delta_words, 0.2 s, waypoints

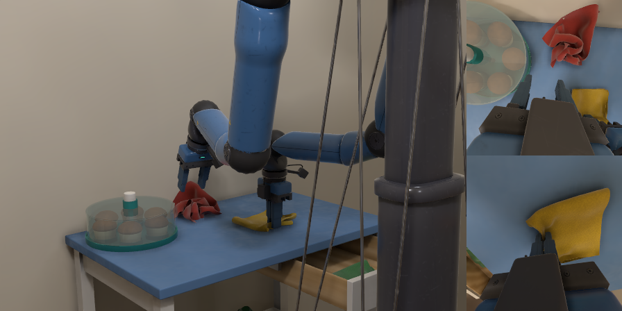R 98 565 1816, -2 100 4, -56 -4 83, 7. L -125 452 1823, -21 91 37, 87 1 49, 50. Base. Camera 1401, -1 20 98, 100 3 0

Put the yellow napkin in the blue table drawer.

R up 25 away 2 tipaway 0 close 1 L right 0
